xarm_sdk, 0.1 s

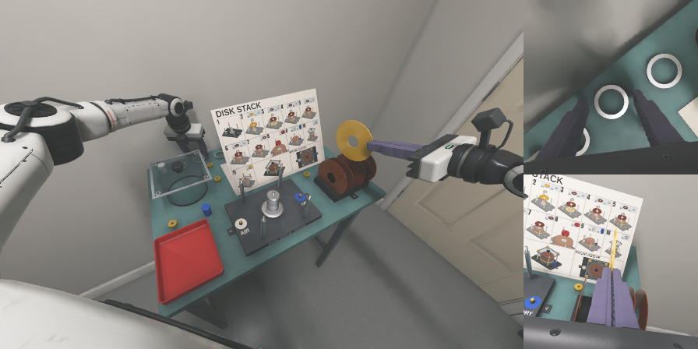R 605 -175 1090, 70 60 -38, 68 -73 11, 1. L 659 441 892, 27 6 -96, 21 -98 0, 65. Base. Head 15 45. Camera 149 20 1368, 69 18 -71, 25 -97 0
right.set_servo_cartesian([605.1, -175.5, 1089.7, 164.5, -66.5, 57.3])
right.set_gripper_position(7)
left.set_servo_cartesian([658.8, 440.9, 891.8, 179.9, -16.0, 12.3])
left.set_gripper_position(430)
base.move(0.0, 0.0, 0.0)
head.move(14.6, 44.9)

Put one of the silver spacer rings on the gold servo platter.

right.set_servo_cartesian([575.4, -141.3, 1085.7, 132.0, -62.8, 90.2])
right.set_gripper_position(0)
left.set_servo_cartesian([658.9, 441.1, 891.8, 179.9, -16.0, 12.3])
